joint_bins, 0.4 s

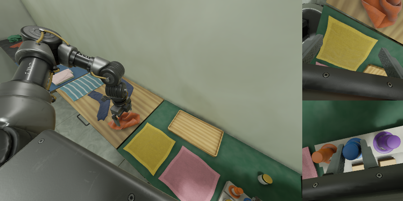R joints 50 70 -119 125 6 -62 -67, 323 -420 104, 44 -17 -88, -35 -94 0, 30. L joints 102 49 -124 127 -66 -8 74, 400 330 260, 0 0 -100, 100 0 0, 110. Torso joints 922. Base. Head 25 48. Camera 122 33 816, 61 28 -75, 42 -91 0

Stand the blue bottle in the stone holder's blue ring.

117 118 126 113 147 133 119 60 128 128 128 128 128 128 128 255 128 128 128 128 128 128
